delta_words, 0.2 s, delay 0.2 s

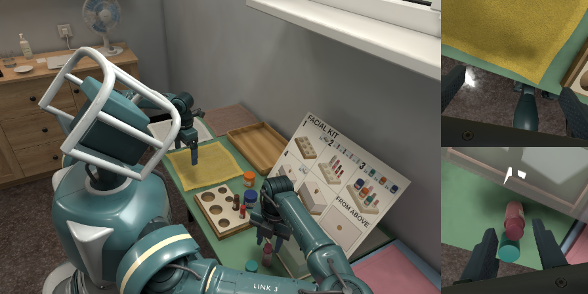R 140 731 548, 0 100 0, 87 0 -50, 42. L -122 697 919, 0 100 0, 58 0 -82, 110. Base. Camera 823, 0 59 81, 100 -1 0

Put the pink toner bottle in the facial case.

R right 1 down 36 tipaway 0 B500500500
